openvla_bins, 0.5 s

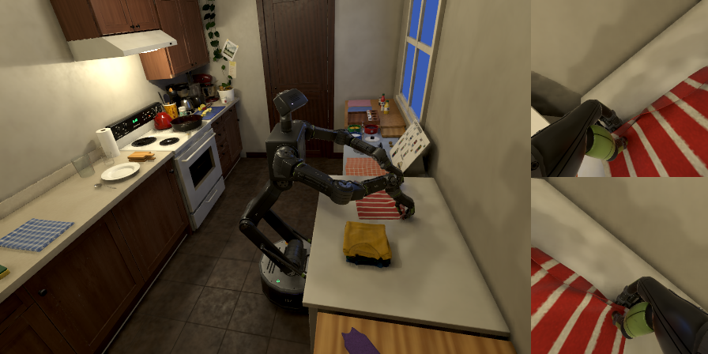R 709 188 1461, 6 85 52, 97 8 -24, 4, tips 17 42 121, 21 60 124, 4 62 124, -12 59 122, -28 61 109. L 773 51 1689, 10 87 48, -96 -3 27, 6, tips 16 -38 123, 21 -58 125, 4 -61 125, -13 -56 122, -28 -58 109. Base. Camera 1795, -11 -86 -49

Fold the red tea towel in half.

128 128 128 128 128 128 13 127 118 133 129 132 130 128 128 129 128 126 128 128 125 128 128 128 128 128 128 128 24 128 128 128 128 128 128 128 128 128 128 128 128 128 128 128 128 128 128
